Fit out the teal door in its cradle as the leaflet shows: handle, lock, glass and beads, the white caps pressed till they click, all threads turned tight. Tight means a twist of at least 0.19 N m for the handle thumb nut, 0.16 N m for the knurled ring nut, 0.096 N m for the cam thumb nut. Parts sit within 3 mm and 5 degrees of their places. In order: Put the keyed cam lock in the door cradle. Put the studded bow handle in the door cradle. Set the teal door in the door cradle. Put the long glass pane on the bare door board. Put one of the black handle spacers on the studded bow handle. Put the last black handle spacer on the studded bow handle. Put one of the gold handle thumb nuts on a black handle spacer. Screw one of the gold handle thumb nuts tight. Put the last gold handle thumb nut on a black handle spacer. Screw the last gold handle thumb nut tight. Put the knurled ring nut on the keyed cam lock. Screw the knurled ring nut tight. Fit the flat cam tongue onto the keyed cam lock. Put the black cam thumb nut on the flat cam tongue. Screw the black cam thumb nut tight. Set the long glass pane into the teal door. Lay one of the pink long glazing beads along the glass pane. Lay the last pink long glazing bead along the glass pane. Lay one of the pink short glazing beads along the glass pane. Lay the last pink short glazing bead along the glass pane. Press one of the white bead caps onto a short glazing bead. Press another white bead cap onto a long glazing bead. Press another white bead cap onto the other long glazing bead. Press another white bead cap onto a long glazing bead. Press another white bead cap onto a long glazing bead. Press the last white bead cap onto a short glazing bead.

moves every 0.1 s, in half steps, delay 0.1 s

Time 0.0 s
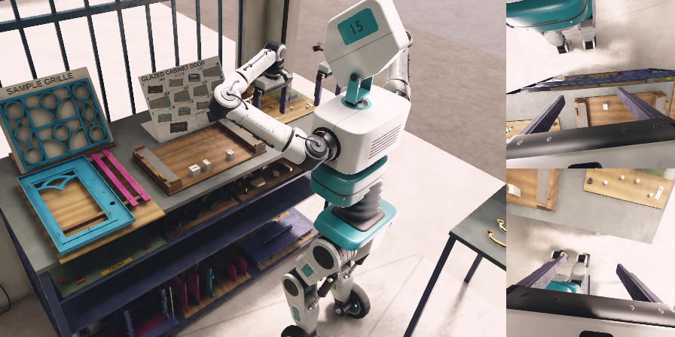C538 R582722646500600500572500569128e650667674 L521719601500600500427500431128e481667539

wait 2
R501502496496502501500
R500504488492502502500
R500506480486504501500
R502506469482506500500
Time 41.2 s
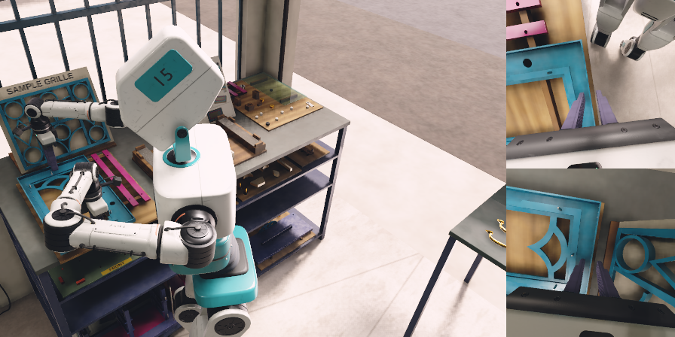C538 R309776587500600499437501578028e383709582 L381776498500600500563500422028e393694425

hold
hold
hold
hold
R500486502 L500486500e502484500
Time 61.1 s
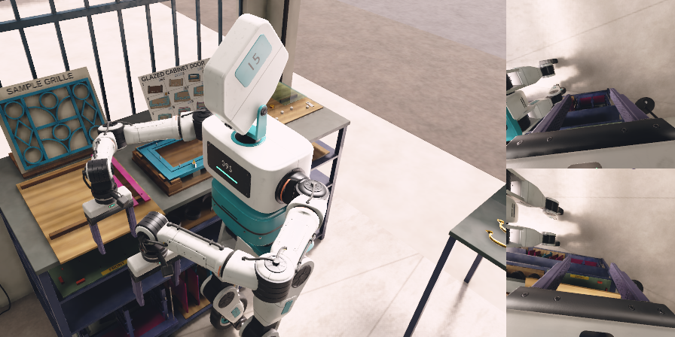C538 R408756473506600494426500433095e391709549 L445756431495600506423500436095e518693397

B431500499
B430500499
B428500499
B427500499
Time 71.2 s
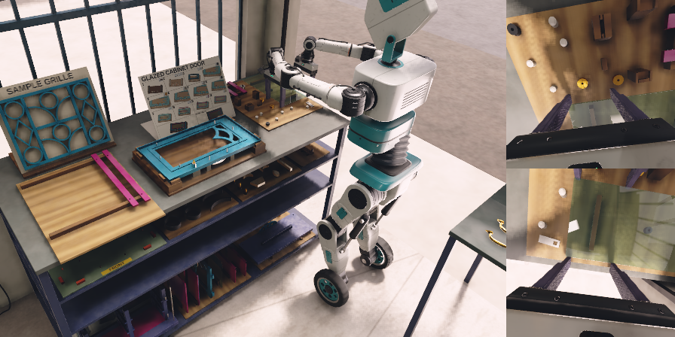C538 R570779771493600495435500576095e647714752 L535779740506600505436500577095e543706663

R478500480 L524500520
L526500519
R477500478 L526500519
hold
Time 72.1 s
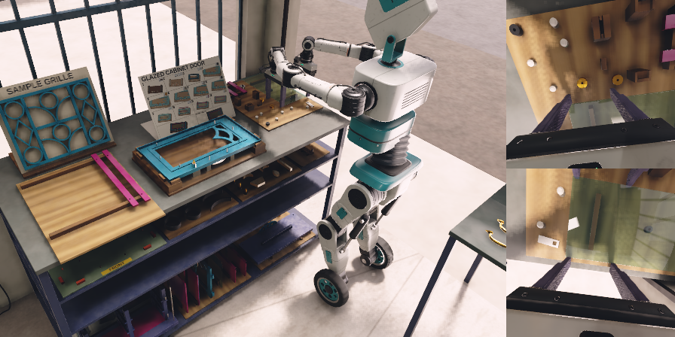C538 R570779771496600497436500577095e645713751 L535779741503600503436500577095e545706665

hold
hold
R472500471492492510500
L535500524508506490500
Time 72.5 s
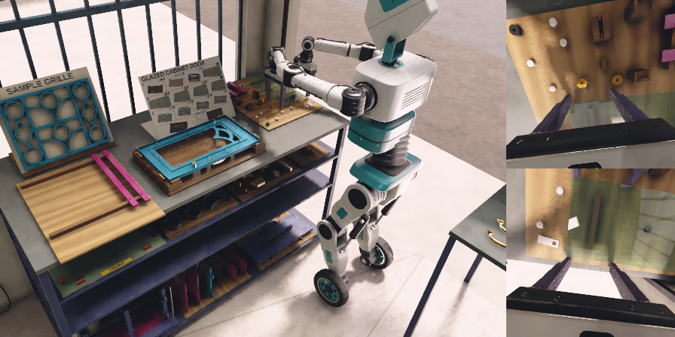C538 R570779771496600497436500577095e644713751 L535779741503600503436500577095e546706666

R471496469 L537494523
R469490469 L538490525
R469484467 L538484525
R469482467492492510500 L538480525
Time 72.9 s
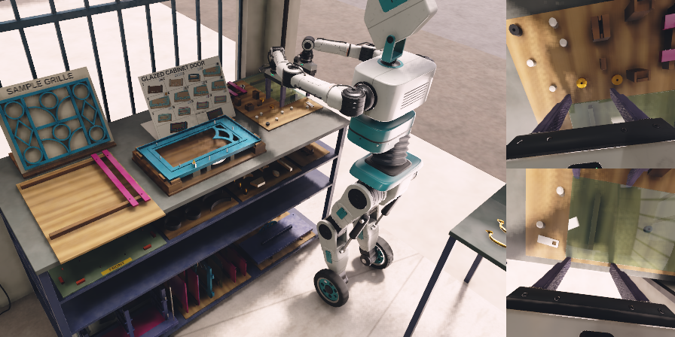C538 R570779771496600497436500576095e645713751 L535779741503600503436500577095e545706665

R469484467
L538490525
hold
hold
hold
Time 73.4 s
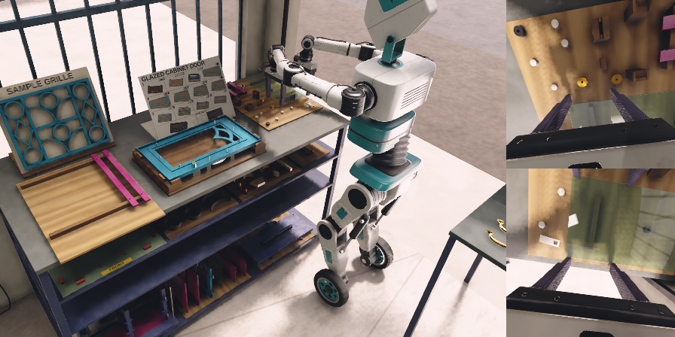C538 R570778771497600496435501576095e644712750 L535777741504600502436501576095e546705666

R467474468 L538478525
R469460465 L538464525
R468452464 L537454521
R469450459 L538450517
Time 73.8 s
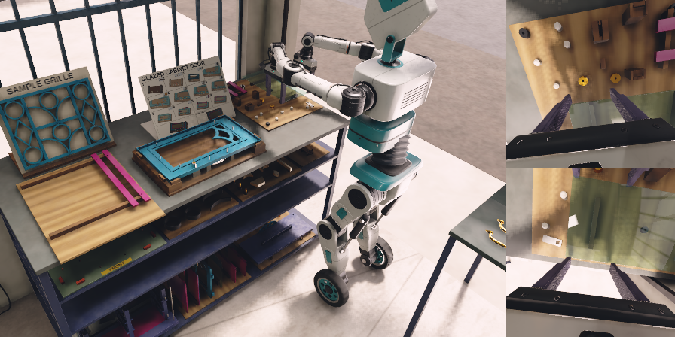C538 R571773771497600496436501576095e644711751 L535773741504600502436501576095e546704666

R468440453 L539442513
R471432445 L538434507e477470478
R471430435494494511500 L538432496510510490500e473468469
R470436422494498511500 L536438487512512489500e466470462
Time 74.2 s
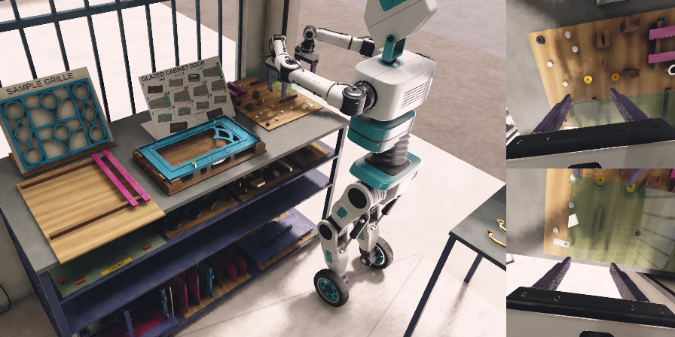C538 R571762767497600496436501577095e645706752 L535762737504600501436501577095e542698662

R469454404493502514500e505494505 L531456473510516490500
R468468392493506514500 L527470464510522490500
R467482384493510514500 L526482458510524490500
R466490380493512514500 L525490454510526490500
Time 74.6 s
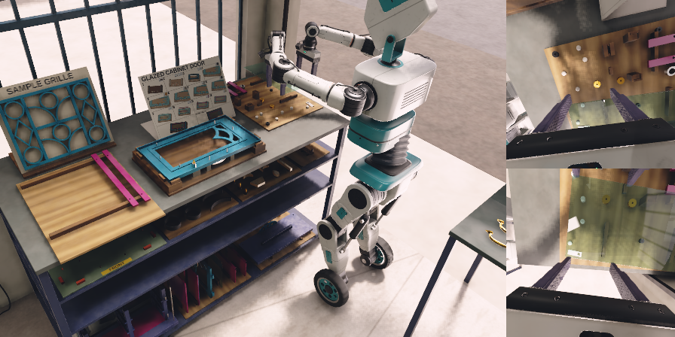C538 R571755753498600497442501582095e646704753 L533755726504600501442501582095e533693651

R464490381493512516500 L527492454508528488500
R464490381495514515500 L527492454508528488500
R462490383495514515500 L529494453508528488500
R461490385495514515500 L529494453507530486500
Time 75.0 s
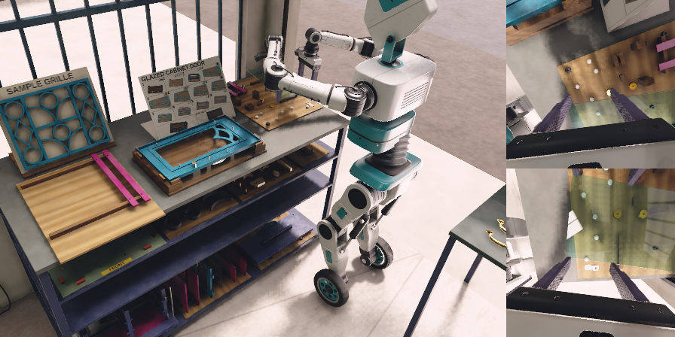C538 R571755733498600498454501589095e644706751 L529755711503600501454501589095e526694637

R460490390495514517500 L532494457507530486500
R459490396495514517500e471498477 L533494461505528487500
R460488410495510517500e473498479 L536494466505526485500e490500459
R458488423496508519500e475500478 L538494476505524485500
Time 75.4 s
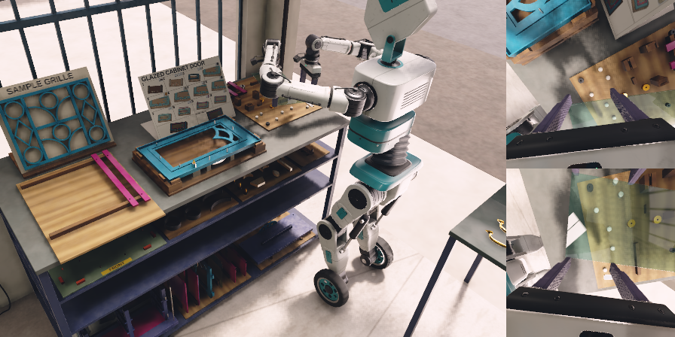C538 R570755714498600498466501594095e638707746 L526754698503600500466501594095e521695624

R459490439496506519500 L542496485505520485500
R462490451498502519500 L544500493505518485500
R463488467498500519500 L545500503
L549498511
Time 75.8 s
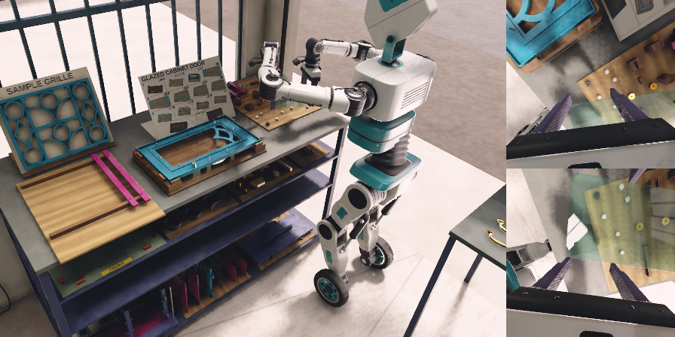C538 R569755705498600498472501596095e634707743 L524754692503600500472501596095e520694618

hold
R462490485
hold
L548498515
R467490486497496517500 L544498514505510485500
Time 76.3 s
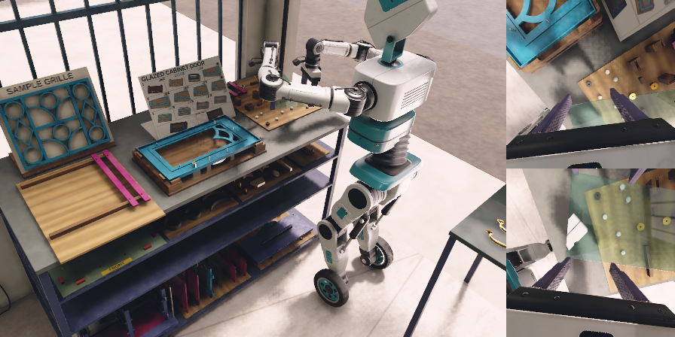C538 R569755705498600498472501596095e634707743 L524754692503600500473501596095e520695617

R469490490499496515500 L539498513504508487500
R471490489
hold
hold
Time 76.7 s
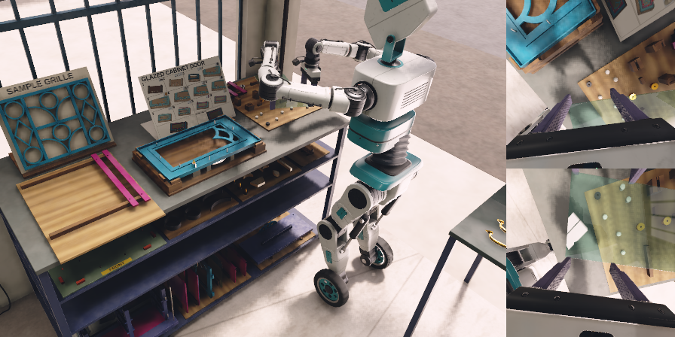C538 R569755705499600498472502596095e633707742 L524754692503600499472501596095e520694618

L537498513
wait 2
B500500501
B500500506
B500500516
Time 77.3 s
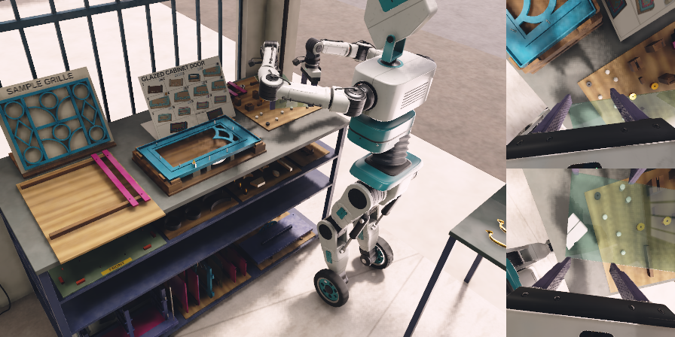C538 R569755705498600498472502596095e633707743 L524754692503600499473501596095e520694617

B500500527
R469490486 L537500511506508489500 B500500538
L537498511 B500500548
B500500557
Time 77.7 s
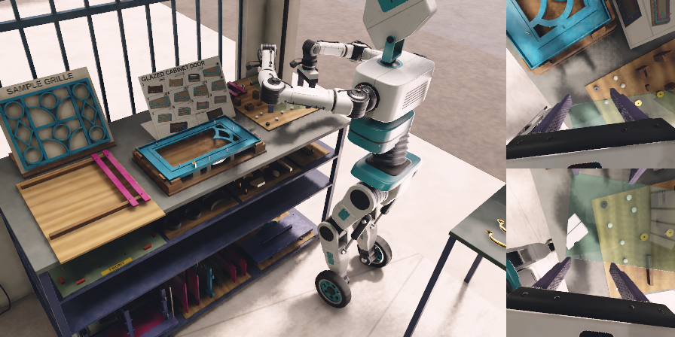C538 R564756699498600497465502594095e625707741 L520754682503600500465501594095e522694608

R472490483 B500500565
L536498515 B500500571
B500500574
B500500576
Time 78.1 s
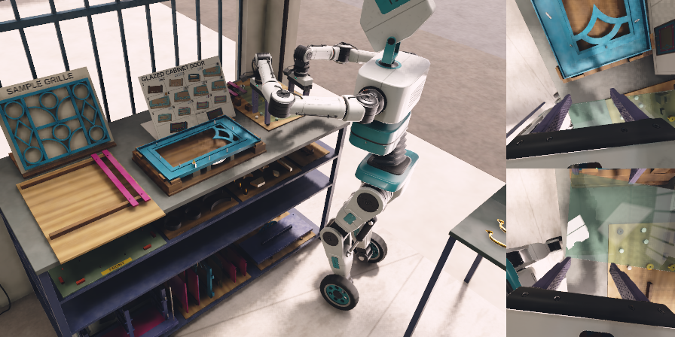C538 R554756681499600497448502585095e606707734 L514754656503600500448501585095e530694583

B500500578
B500500577
B500500574
B500500569
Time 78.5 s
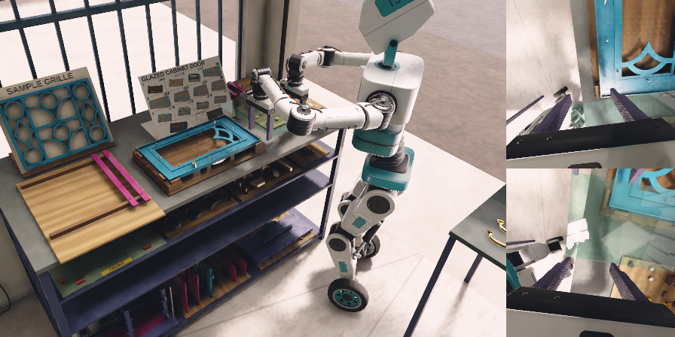C538 R547756657499600497429502570095e585707721 L514754623503600501429501571095e547695556

B500500563
B500500556
B500500547
L522498536 B500500537
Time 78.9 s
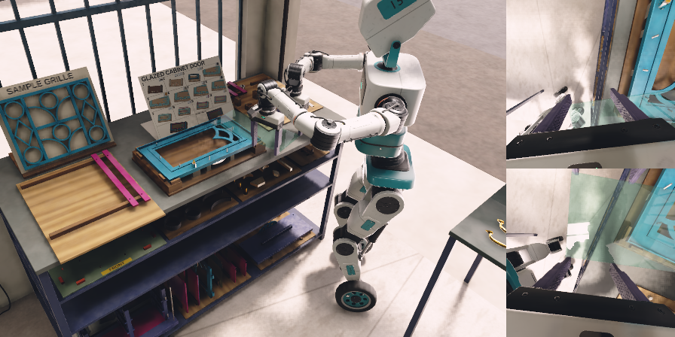C538 R545756636500600497417501555095e570707706 L519754597503600502417501555095e564695538

B500500527
R487490474 L518498539 B500500515
R487490474
hold
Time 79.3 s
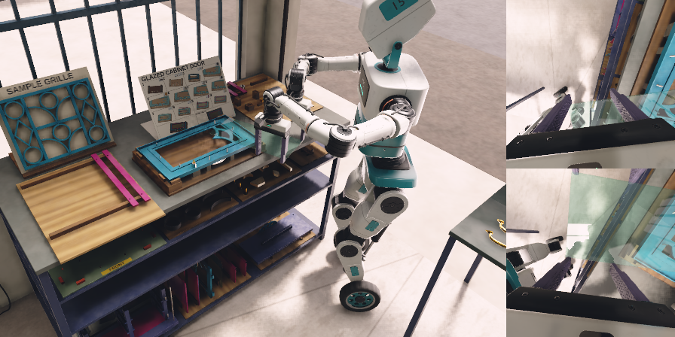C538 R545756627500600497412501548095e564707699 L523754586502600502412501548095e573695531

hold
hold
hold
L518498537 B500500504
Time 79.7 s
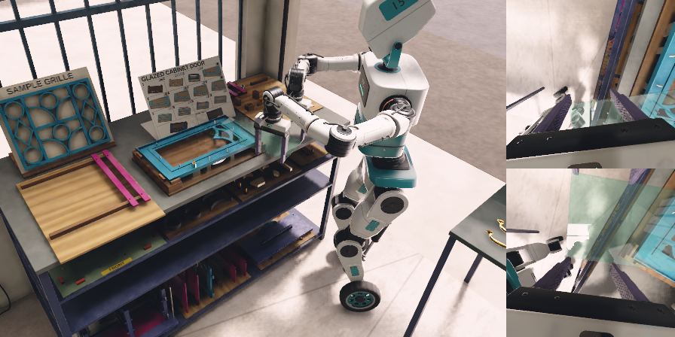C538 R545756627500600497412502548095e564707700 L523754586502600502412501548095e573695531

B500500514
B500500526
L519498533 B500500537
B500500547
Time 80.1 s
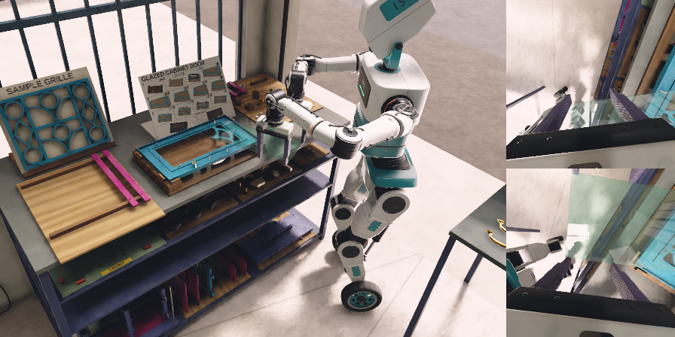C538 R546756622500600497410502543095e562707696 L526754580502600502410501544095e577695528

L517498535 B500500556
R492490469 L515498536 B500500564
B500500570
B500500574
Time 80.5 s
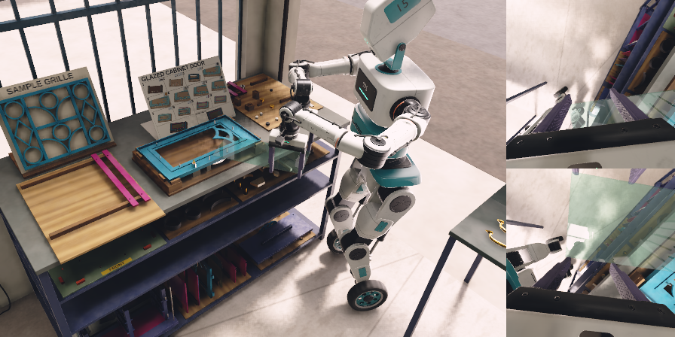C538 R551756603501600497404502527095e553707681 L538754558502600502404501527095e597695517

R496488468 L510498539 B500500576
B500500577
B500500577
R502490469 B500500574
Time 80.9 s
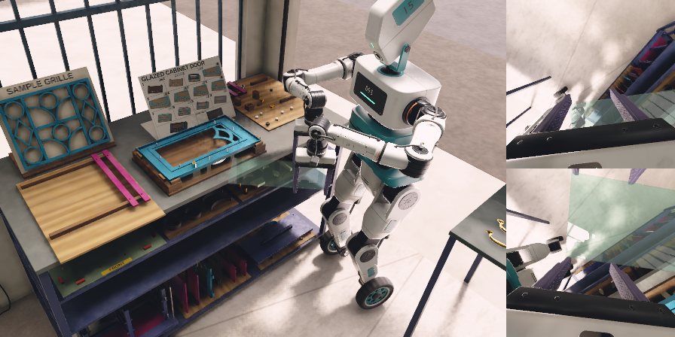C538 R561755581501600498400502503095e546707657 L560754534501600503400501504095e626695508

B500500569
B500500562
B500500555
B500500546
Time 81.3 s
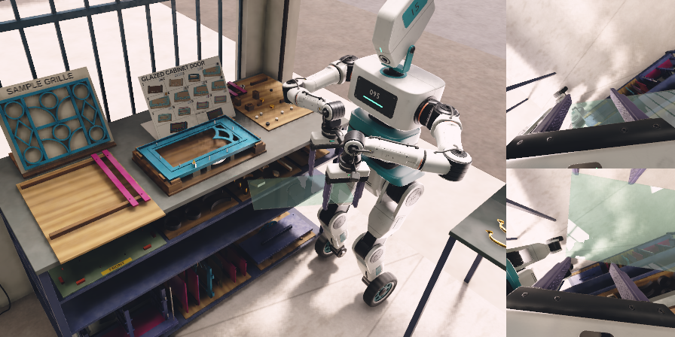C538 R575755564502600498401501483095e545707634 L583754518501600503401501483095e654695506

L490498541 B500500536
R509490472 B500500524
B500500513
R507490474 L484498540
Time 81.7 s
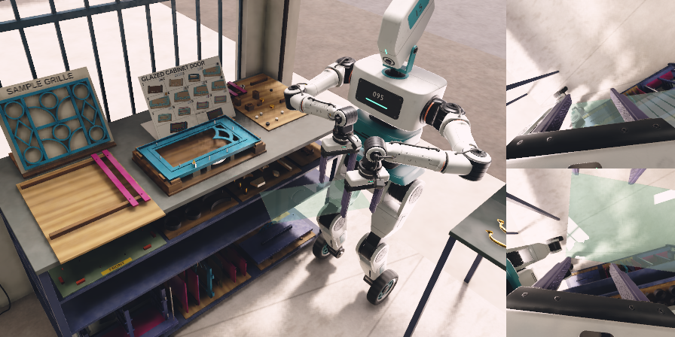C538 R582755557502600498404501474095e546707622 L595754512500600503404501474095e669695507

hold
R511490471
hold
hold
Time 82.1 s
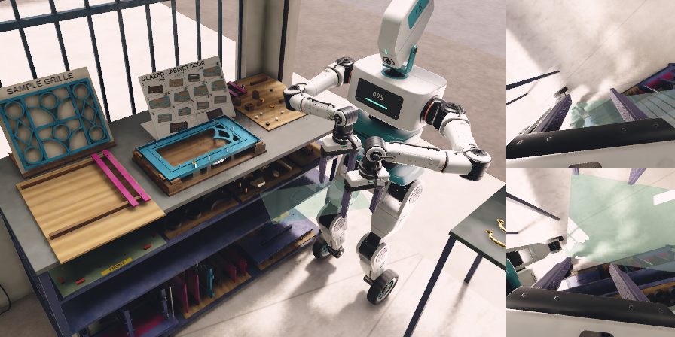C538 R582755557502600498404502474095e545707622 L595754512500600503404501474095e669695507

hold
hold
B504500500
B516500500
L487498537 B532500500
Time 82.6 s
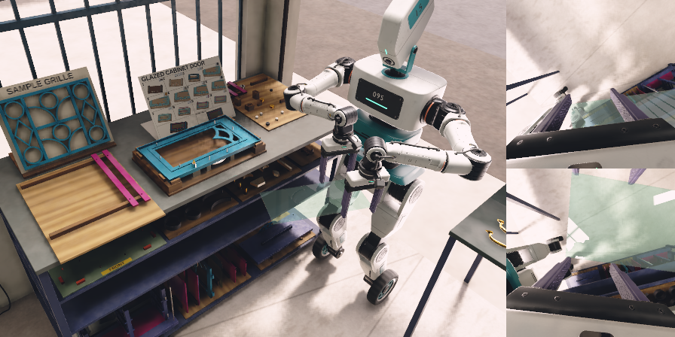C538 R582755557502600498404502474095e545707622 L595754512500600503404501474095e669695507

B545500500
B551500500
B549500500
B540500500
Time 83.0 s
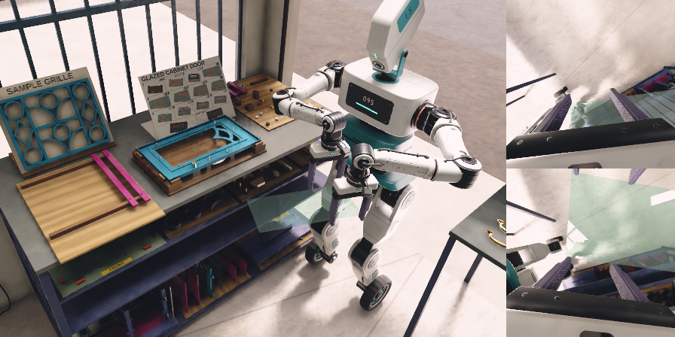C538 R569755545502600498404502474095e532707610 L581754500500600503404501474095e656695496

B526500500
B510500500
R515488475
B499500500
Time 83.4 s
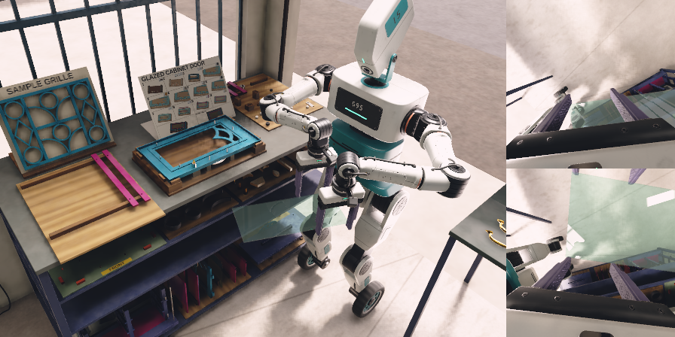C538 R559756537503600498404502473095e522707602 L571754492501600503404502474095e646695487

hold
B503500500
B504500500
B504500500
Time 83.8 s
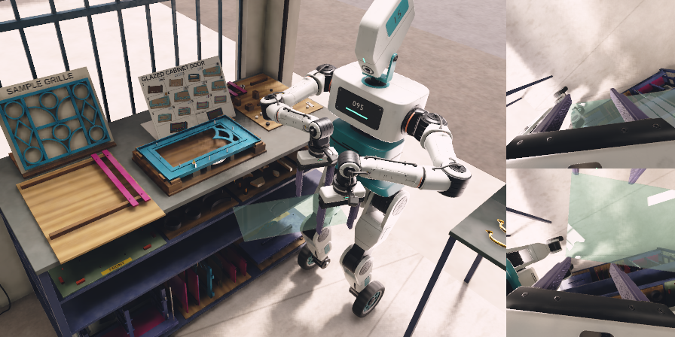C538 R559756537502600498404502474095e522707602 L572754492501600503404501474095e646695487

B504500500
B505500500
B506500500
B506500500
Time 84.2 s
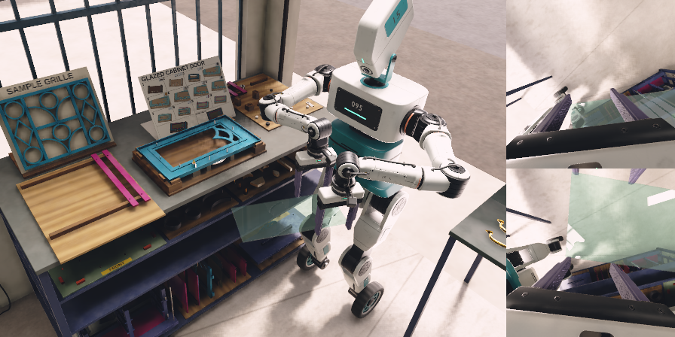C538 R558755536502600498404502474095e521707601 L570754491500600503404501474095e645695486

B506500500
B507500500
B507500500
B508500500
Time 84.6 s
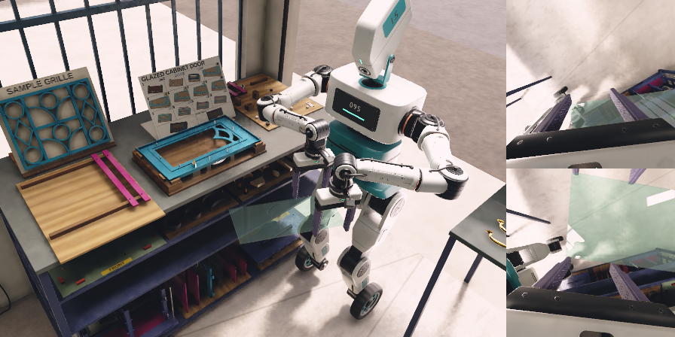C538 R556755534502600498404502474095e519707599 L568754489500600503404501474095e643695484

B508500500
B509500500
B509500500
B509500500
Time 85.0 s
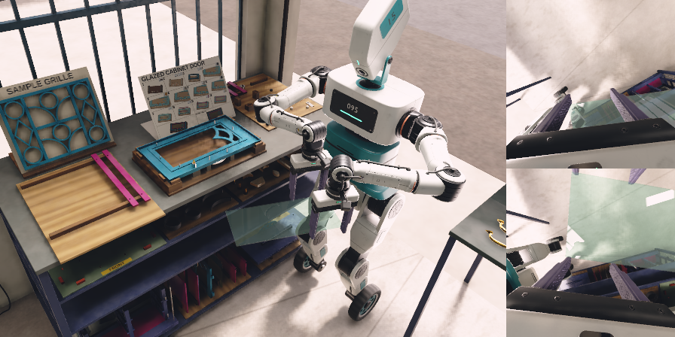C538 R553755532502600498404502474095e516707597 L566754487500600503404501474095e640695482

B509500500
B510500500
B511500500
B511500500
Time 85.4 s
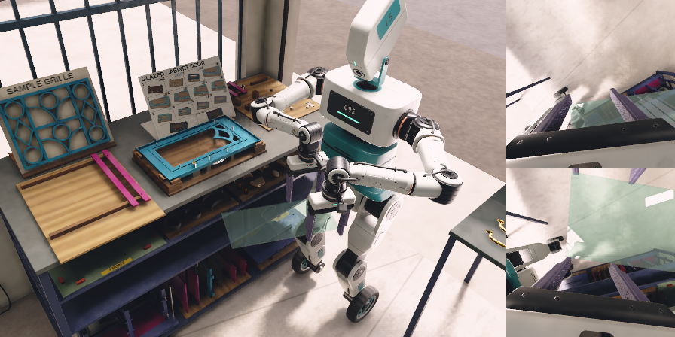C538 R550755529502600498404502474095e513707594 L562754484500600503404501474095e637695479

B510500500
B510500500
B511500500
B511500500
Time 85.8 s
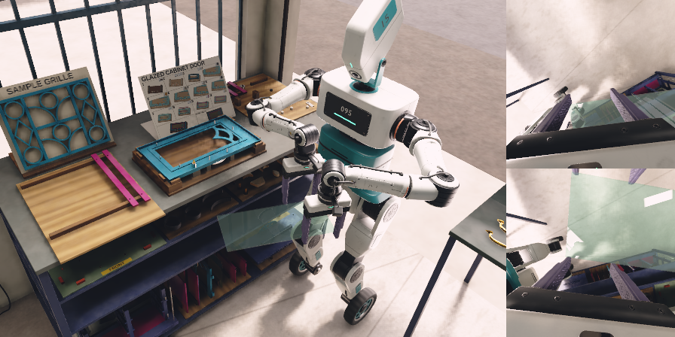C538 R546755526502600498404502474095e510707591 L559754481500600503404501474095e633695476

B511500500
B511500500
B511500500
B511500500
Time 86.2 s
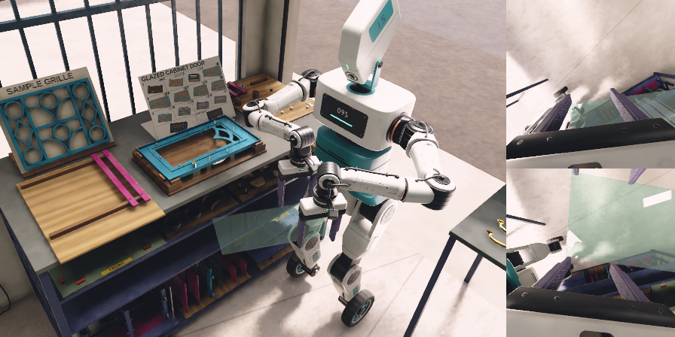C538 R543755523502600498404502474095e506707588 L555754478500600503404501474095e630695473

B511500500
B510500500
B510500500
B510500500
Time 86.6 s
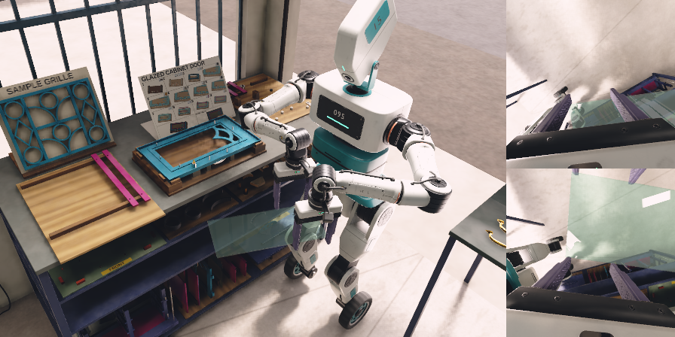C538 R539756520502600498404502474095e502707585 L552754475501600503404501474095e626695470

B510500500
B510500500
B509500500
B509500501
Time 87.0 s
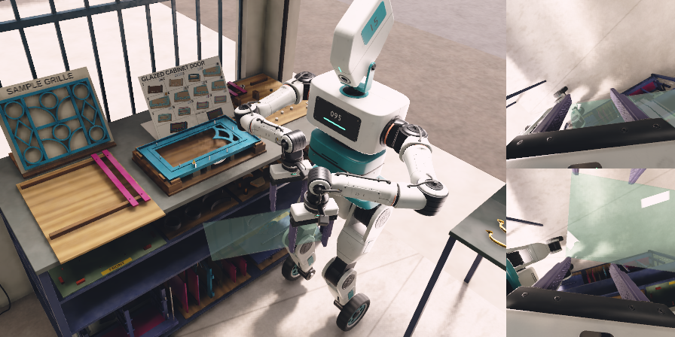C538 R536755517502600498404502474095e499707582 L548754472500600503404501474095e623695467

B509500501
B508500500
B507500499
B507500500
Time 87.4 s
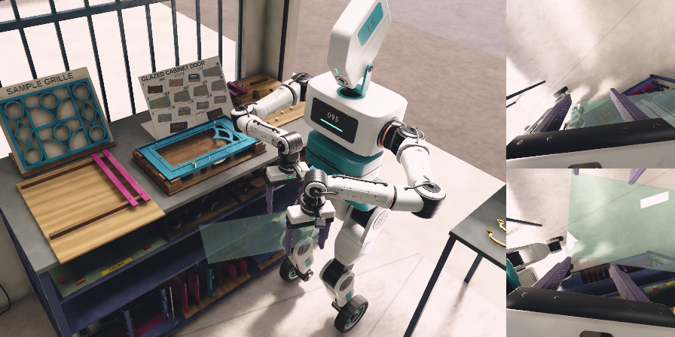C538 R533756514502600498404502473095e496707579 L546754469500600503404501474095e620695465

B507500500
B506500500
B506500500
B505500500
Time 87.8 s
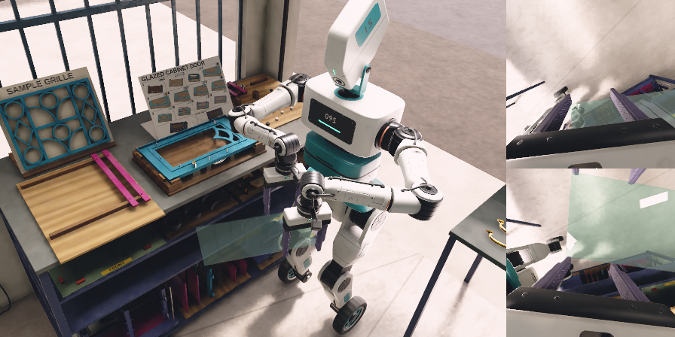C538 R531756513502600498404502474095e494707578 L543754468501600503404501474095e618695463

B505500500
B504500500
B503500500
B502500500
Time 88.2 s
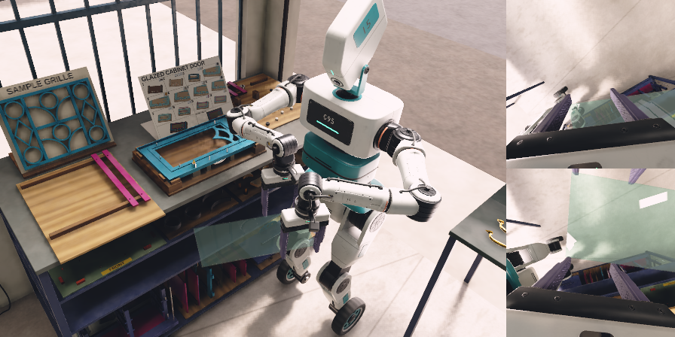C538 R529756511502600498404502473095e492707576 L542754466500600503404501474095e616695461

B502500500
hold
B501500500
B503500500
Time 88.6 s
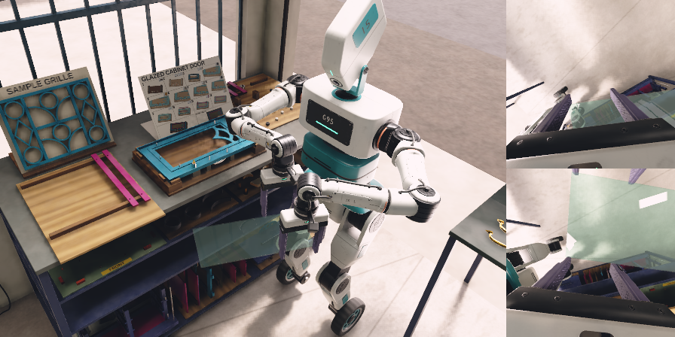C538 R528756511502600498404502474095e492707576 L541754466501600503404501474095e615695461

B514500500
B529500500
B543500500
B551500500
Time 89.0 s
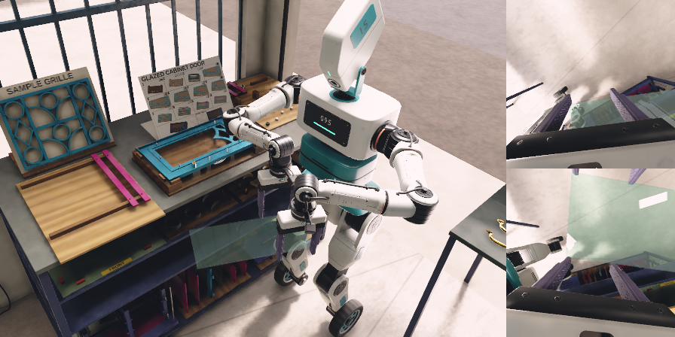C538 R524755507502600498404501474095e487707572 L537754462500600503404501474095e611695457

B550500500
B542500500
B528500500
B512500500
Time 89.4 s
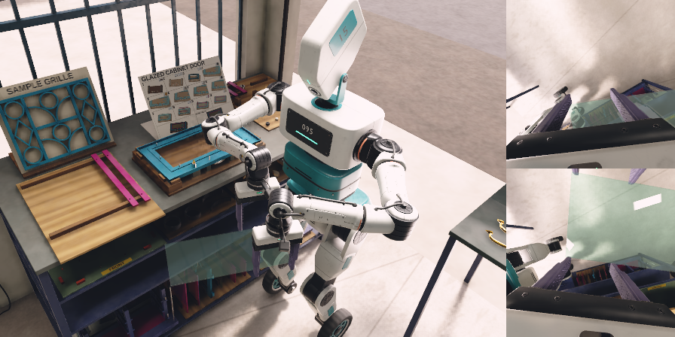C538 R508756493502600498404502473095e471707558 L520754448501600503404501474095e595695443

hold
B498500500
B500500500
B503500500
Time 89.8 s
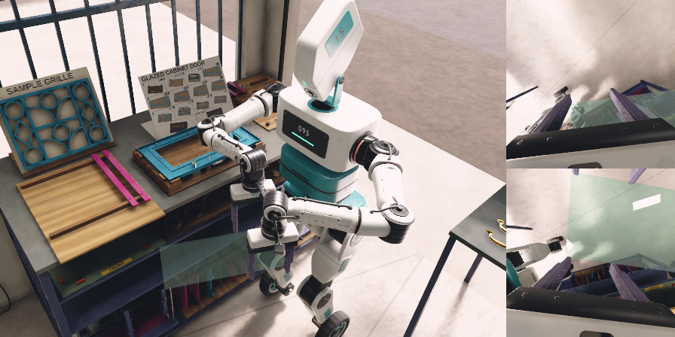C538 R506755491502600498404502473095e469707556 L519754446500600503404501474095e593695441

B504500500
B504500500
B504500500
B505500500
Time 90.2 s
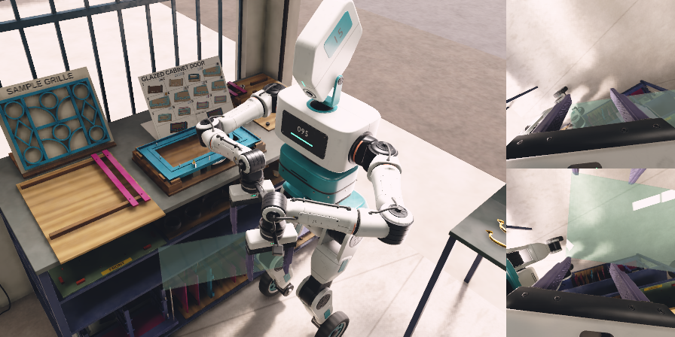C538 R505755490502600498404502474095e468707555 L517754445500600503404501474095e592695441

B506500500
B506500500
B506500500
B506500500
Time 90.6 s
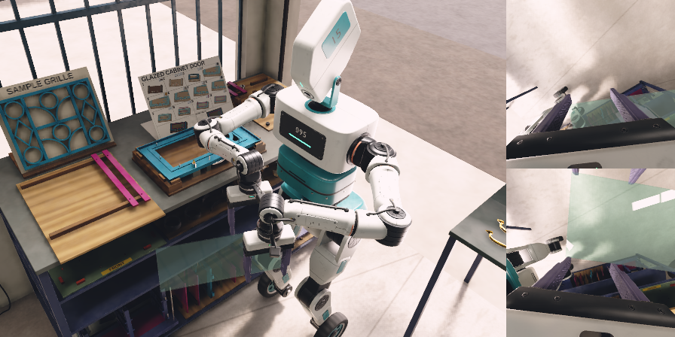C538 R503756489502600498404502474095e466707554 L516754444500600503404501474095e590695439

B507500500
B508500500
B509500500
B509500500
